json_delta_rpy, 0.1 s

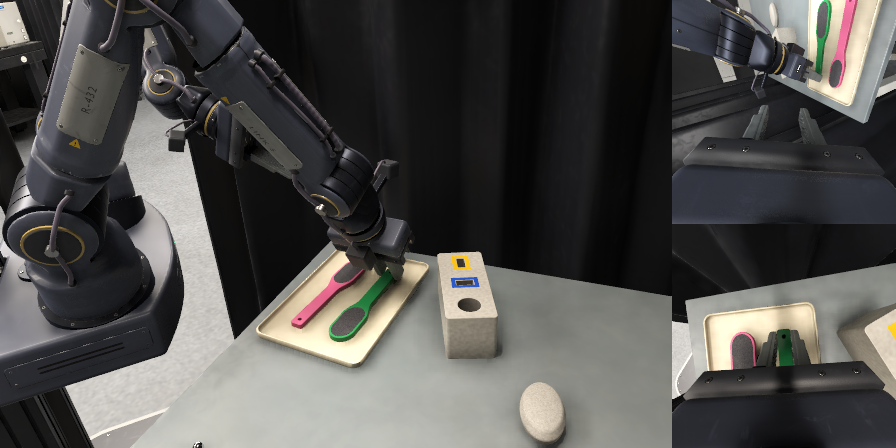R 483 -265 22, 39 29 -88, 59 -80 0, 19. L 381 -161 198, 64 -63 -45, -15 47 -87, 44. Camera 204 -897 476, 27 84 -47, 93 -36 -11

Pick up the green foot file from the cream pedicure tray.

{"right": {"position": {"x": 2.6, "y": 2.4, "z": 13.1}, "grip": 0.00}}
